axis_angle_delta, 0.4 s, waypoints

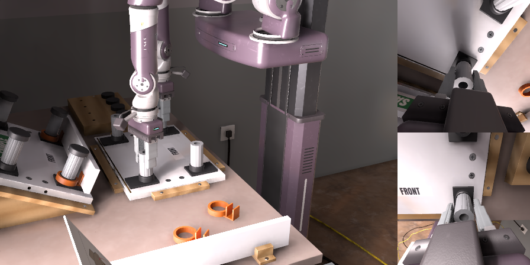R 270 -132 83, -1 0 -100, 18 -98 0, 44. L 420 159 81, 2 0 -100, -28 96 0, 36. Base. Camera 772 1274 671, -38 -83 -40, -91 41 1

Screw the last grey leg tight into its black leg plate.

right position: 0.0 0.0 0.0; rotation: 0.01 0.00 1.00 52.4
left position: 0.1 0.0 0.1; rotation: 0.00 0.02 1.00 39.1; gripper: 5.0
base: 0.0 0.0 0.0
